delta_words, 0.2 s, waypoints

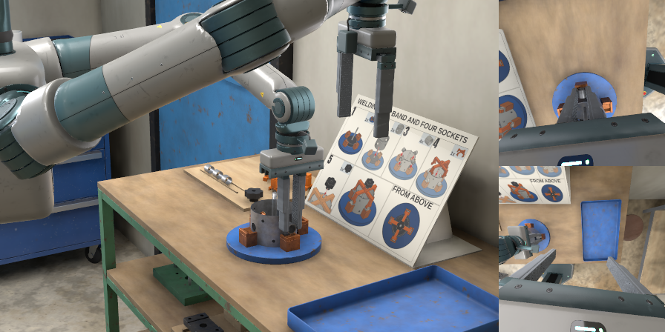R 198 388 1409, 0 100 0, 35 0 -94, 128. L 88 677 1627, 0 100 0, -87 0 -49, 20. Camera 751, 0 32 95, 100 0 0

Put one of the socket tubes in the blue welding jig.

R right 0 L down 3 away 1 tipaway 0 close 20
